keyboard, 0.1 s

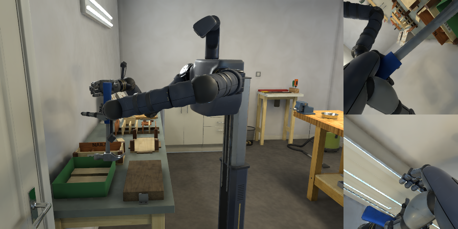R -297 132 1131, 16 1 -99, -99 0 -16, 77, tips 15 1 124, 21 93 125, 4 93 126, -12 93 122, -27 93 108. L -319 240 1049, -88 9 46, -47 -25 -85, 68, tips 15 12 123, 15 -99 125, 6 -44 75, -10 -38 70, -22 -34 65. Base. Camera 568, 0 22 97, 100 0 0

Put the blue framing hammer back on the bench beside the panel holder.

R> x1 L> a5 f1 w8
